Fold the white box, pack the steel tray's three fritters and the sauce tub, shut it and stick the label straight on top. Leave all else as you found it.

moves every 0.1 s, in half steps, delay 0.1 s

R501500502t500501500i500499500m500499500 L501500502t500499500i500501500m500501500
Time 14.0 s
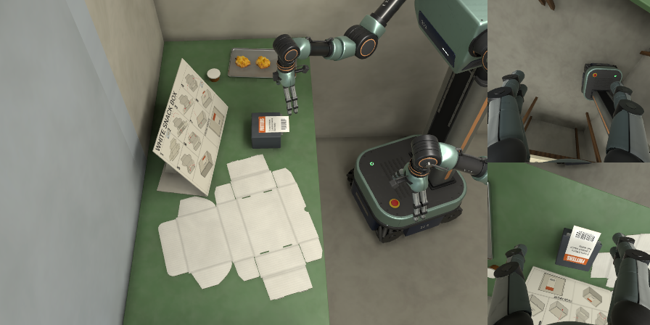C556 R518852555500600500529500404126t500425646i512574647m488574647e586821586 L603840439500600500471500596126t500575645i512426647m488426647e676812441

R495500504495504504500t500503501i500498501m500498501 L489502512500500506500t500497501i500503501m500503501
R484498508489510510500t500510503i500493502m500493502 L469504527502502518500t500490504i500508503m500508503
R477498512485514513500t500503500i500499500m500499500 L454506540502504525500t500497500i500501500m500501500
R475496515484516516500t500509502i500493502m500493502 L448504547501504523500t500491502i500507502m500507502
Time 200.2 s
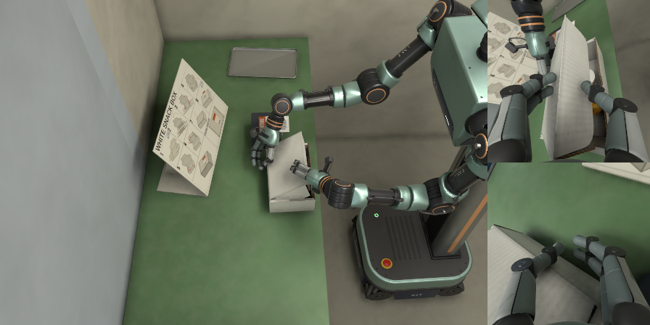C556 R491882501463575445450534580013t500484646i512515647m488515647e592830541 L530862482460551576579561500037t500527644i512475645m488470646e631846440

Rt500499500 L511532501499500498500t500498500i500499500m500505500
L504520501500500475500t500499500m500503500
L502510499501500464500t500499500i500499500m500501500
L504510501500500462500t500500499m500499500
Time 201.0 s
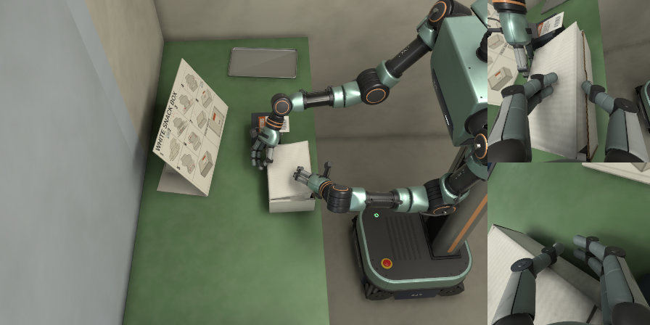C556 R491882501463575445450534579014t500484645i512515647m488515647e592830541 L533872482469557576588547501040t500529644i512475645m488468646e630846440

R494492506 L502534499t500510501i500492501m500494500
R488482515 L500514500t500507501i500494501
R493464530 L502492499t500502500m500497500
R501450542 L504478499i500498500m500498501
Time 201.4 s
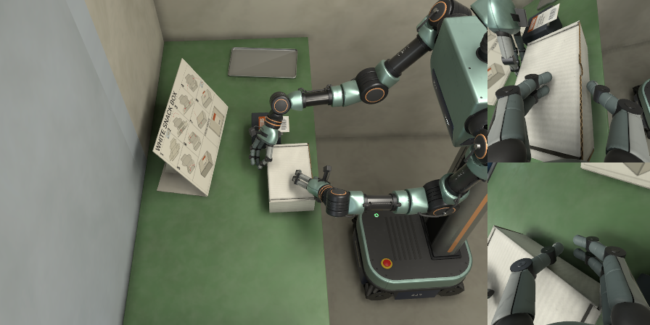C556 R490881503463575445450534579014t500483645i512515647m488515647e590829542 L533877482470557576589545501057t500537645i512466646m488462646e630846439

R509440552t500501500 L504468501502500499500t500499500m500502501
R511434553 L504468501m500504500
R512442549 L504470499m500504500
R509454541 L504470499501502502500
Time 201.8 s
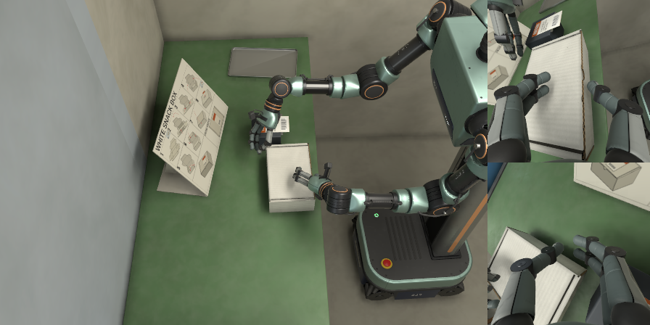C556 R491869513463575445450533580014t500484645i512515647m488515647e592831547 L534871482470557577589545501057t500537645i512465646m488462647e630846439

R508474523 L504482499
hold
hold
hold
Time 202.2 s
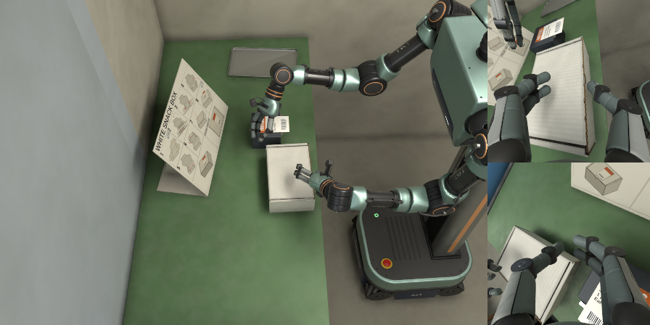C556 R492862518463575445450534580014t500484645i512515647m488515647e592831551 L534867482471557577589545501056t500537645i512465646m488464647e630846439

hold
R513502508509494514500
R527506518517488526500
R535510522522486529500
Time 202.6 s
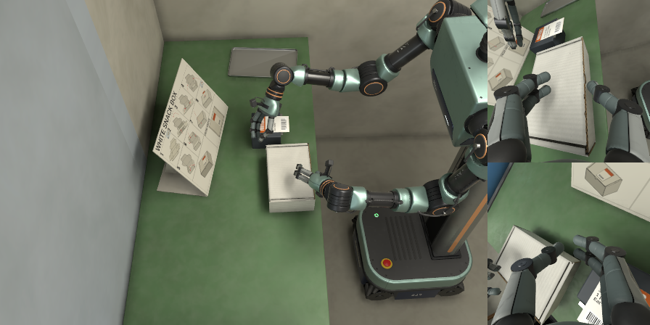C556 R493862519461575446447530579014t500484645i512515647m488515647e594832551 L534867482471557577589545501056t500537645i512465646m488464647e630846439

R534510520522488529500
R534510520522488529500
R534510520521486527500
R533508523524486528500
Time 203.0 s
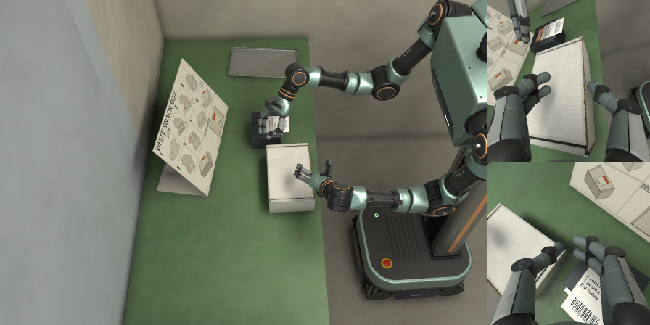C556 R499864523451574453437508577014t500484645i512515647m488515647e606839552 L534867482471557577589545501056t500537645i512465646m488464647e630846439

R535508522524488528500
R537510522524488528500
R534508520524488528500t500497500i500503500m500503500
R534508520524488528500
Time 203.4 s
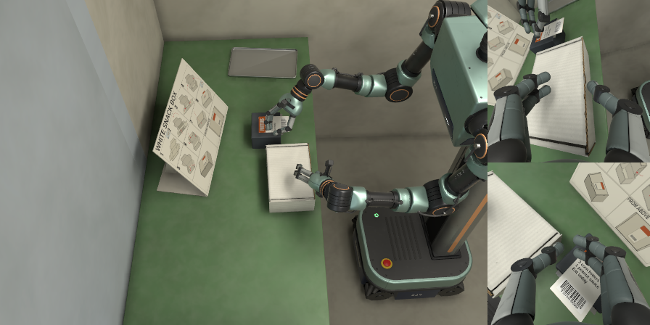C556 R506866529439569461431478568014t500484645i512515647m488515647e619844554 L534867482471557577589545501056t500537645i512465646m488464647e630846439

R536508520524488528500
R537508522524488528500
R537508522523490526500m500501500
R537508522526490527500
